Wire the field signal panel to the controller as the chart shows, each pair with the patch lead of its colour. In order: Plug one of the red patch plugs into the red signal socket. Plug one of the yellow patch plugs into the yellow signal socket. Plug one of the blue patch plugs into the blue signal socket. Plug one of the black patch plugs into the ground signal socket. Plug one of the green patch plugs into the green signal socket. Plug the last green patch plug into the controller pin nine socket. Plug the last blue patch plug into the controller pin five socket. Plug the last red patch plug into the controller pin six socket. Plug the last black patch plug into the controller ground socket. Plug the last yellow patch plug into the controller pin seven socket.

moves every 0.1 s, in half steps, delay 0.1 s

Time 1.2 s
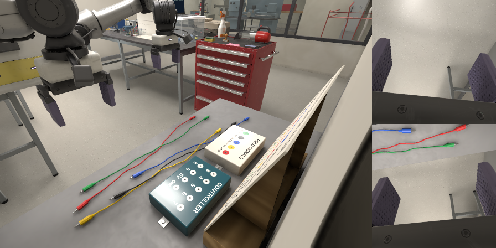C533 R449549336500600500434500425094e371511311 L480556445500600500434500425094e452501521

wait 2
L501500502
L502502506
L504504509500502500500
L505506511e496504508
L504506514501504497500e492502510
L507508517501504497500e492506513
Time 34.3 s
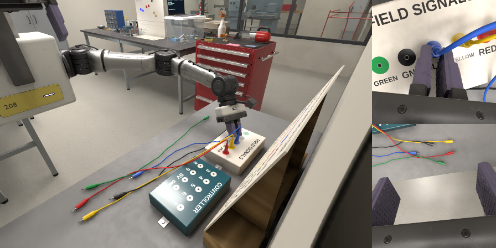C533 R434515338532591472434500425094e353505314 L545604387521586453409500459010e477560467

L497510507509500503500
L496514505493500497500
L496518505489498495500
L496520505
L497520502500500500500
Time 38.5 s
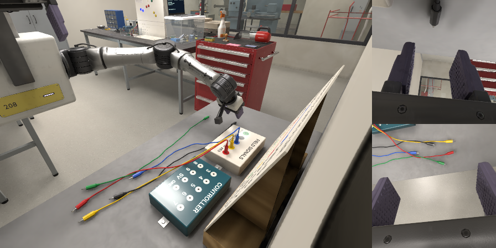C533 R434515338532591472434500425094e353505314 L554606432542582539432500573044e477552470

L500500500
L500502500500498500475e499494496
L503518498500494500500
L506534494498492501500
L502544496498490501500
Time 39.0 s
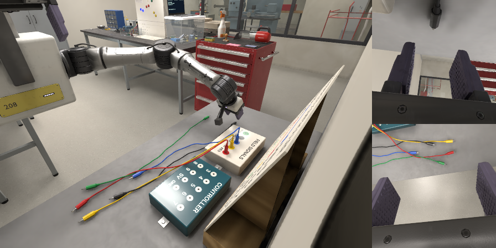C533 R434515338532591472434500425094e353505314 L554607432542582540431500572044e477552469

L500544500500492500500
L500536500
L501526502
L500514500
hold
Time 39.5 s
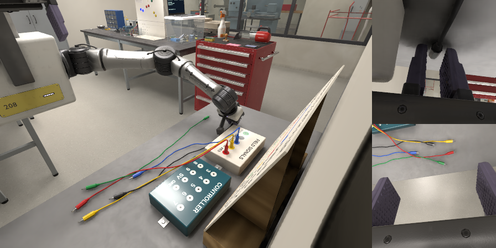C533 R434515338532591472434500425094e353505314 L554617432539582542427500569019e477558464

hold
L500504500500500500481
hold
hold
hold
hold
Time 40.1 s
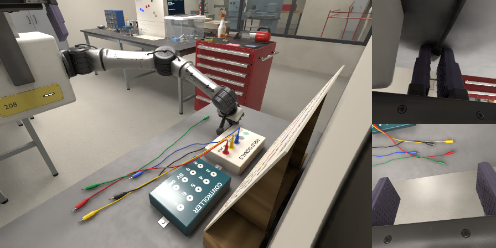C533 R434515338532591472434500425094e353505314 L554617432539582542427500569011e477558464

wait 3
L500488500498498501500
L500468500497496502500
L494444499487486509500
L485432496478474517500
L471430486468462524500
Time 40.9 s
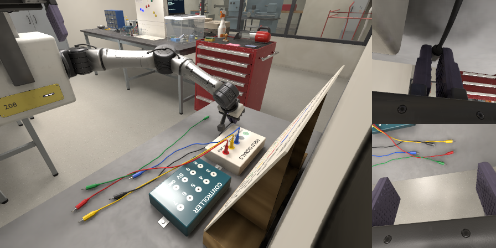C533 R434515338532591472434500425094e353505314 L554612431535585540425500566010e477555465

L461438471460456527500e498474497
L462448458453454524500e501476494
L470458452451452521500
L482468447451452516500
L488474443448452513500
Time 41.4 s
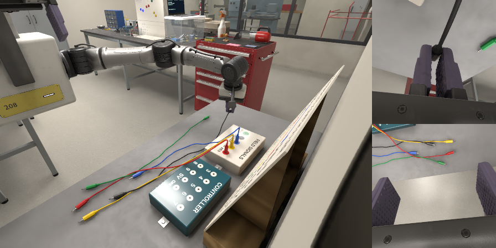C533 R434515338532591472434500425094e353505314 L546596424506599513405501532010e477549465

L496480440448454508500
L503482440447452504500
L515488437447452497500
L523494434447452492500
L528508431449456488500
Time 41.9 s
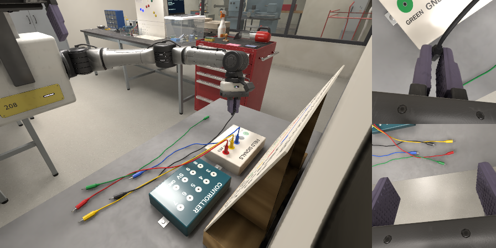C533 R434515338532591472434500425094e353505314 L546591408504595469401500489010e477552469

L528520433455460487500e501526516
L519534446471472488500
L510542464483484492500
L504542478
L503532486499498498500
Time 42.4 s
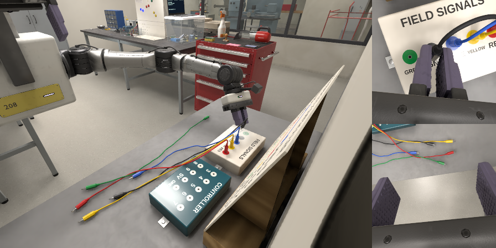C533 R434515338532591472434500425094e353505314 L551597394524579444408499460010e477559472

L502518492
hold
hold
hold
hold
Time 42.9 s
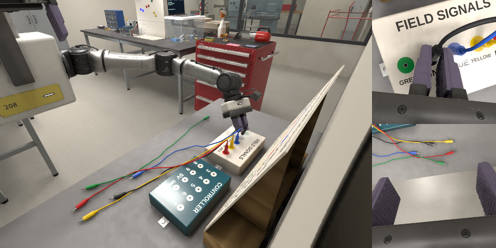C533 R434515338532591472434500425094e353505314 L551601392525579444409500459010e477561470

L500500500497500499500
L501500502488500493500
L501502504481500489500
L497504507476500490500
L496502505473500489500
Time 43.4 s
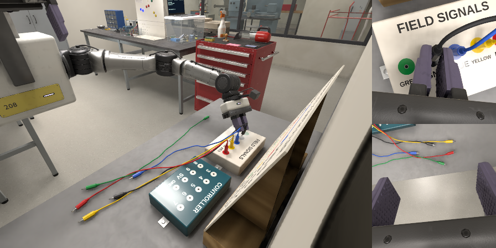C533 R434515338532591472434500425094e353505314 L552601392528574438409501459010e476563474

L498502504473500489500
L499502506476500490500
hold
L500504500
L501504497
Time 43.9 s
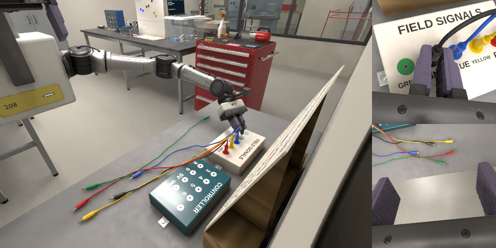C533 R434515338532591472434500425094e353505314 L551602394534557425409500459010e475569482

L500506500
L498508501
L501512502
L500512500
L500512500503500501500
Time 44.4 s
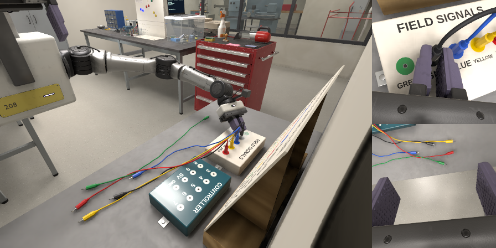C533 R434515338532591472434500425094e353505314 L551604393534557425409500459010e474570482

L498510504513500506500
L496506505525500512500
L496504508534500515500
L493502512534500515500e510464464
L493502514534500515500e509466460
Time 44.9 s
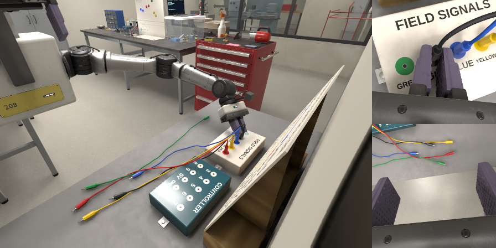C533 R434515338532591472434500425094e353505314 L551605393530569434409501459011e476567477

L493502514534500515500e507472457
L496502512534500515500e506474448
L497502509536500517500
L497502509536498517500
L497504509531498513500
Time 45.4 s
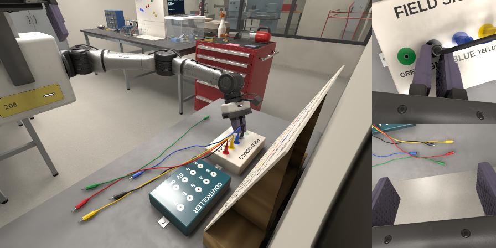C533 R434515338532591472434500425094e353505314 L550604394519588456409500460011e477559465

L497506507511500502500
L496512505495500496500
L496516505489500495500
L497518502493500497500
L497520502
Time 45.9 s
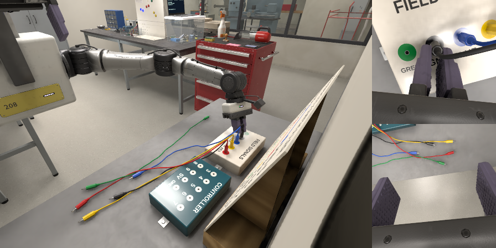C533 R434515338532591472434500425094e353505314 L550604395518591462409501459010e477559462

L497520502
hold
hold
hold
L498508501
L498502501503500501515
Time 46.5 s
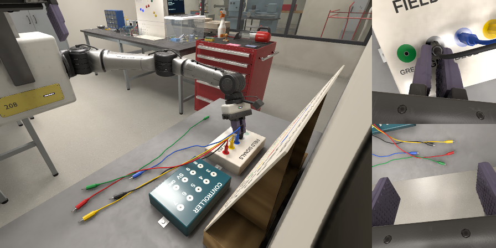C533 R434515338532591472434500425094e353505314 L550606395518590460409500459010e477560464

L498500501503500501510
hold
hold
L500500500
hold
